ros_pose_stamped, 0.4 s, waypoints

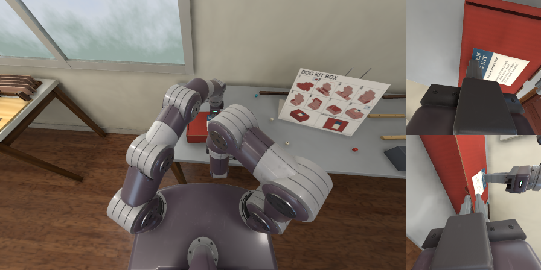R 401 -62 97, 92 0 -40, 40 0 92, 12. L 557 -59 93, 17 0 -99, -99 0 -17, 0. Base. Head 0 57. Camera 9 0 719, 55 0 -84, 0 -100 0
right_pose: {position: {x: 0.4014, y: -0.0615, z: 0.0969}, orientation: {x: 0.591, y: 0.593, z: 0.387, w: 0.387}}
right_gripper: {position: 0.0123}
left_pose: {position: {x: 0.5574, y: -0.0594, z: 0.0932}, orientation: {x: -0.706, y: 0.703, z: -0.060, w: 0.062}}
left_gripper: {position: 0.0000}
base: {forward: 0.0000, left: 0.0000, turn_left: 0.000}
head: {pan: 0.001, tilt: 0.995}

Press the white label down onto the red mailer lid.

right_pose: {position: {x: 0.4101, y: -0.0620, z: 0.0671}, orientation: {x: 0.592, y: 0.593, z: 0.385, w: 0.386}}
left_pose: {position: {x: 0.5343, y: -0.0595, z: 0.0883}, orientation: {x: -0.706, y: 0.703, z: -0.062, w: 0.061}}
base: {forward: 0.0001, left: 0.0002, turn_left: 0.000}
